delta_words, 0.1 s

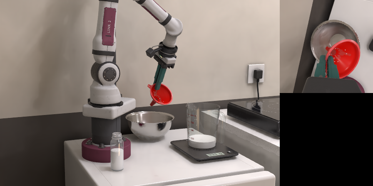R 63 312 1734, -23 92 33, 52 40 -75, 4. Camera 524, 0 19 98, 100 0 0

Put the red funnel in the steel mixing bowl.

R left 19 down 33 away 19 tipaway 3 ccw 8 tipleft 2 open 1
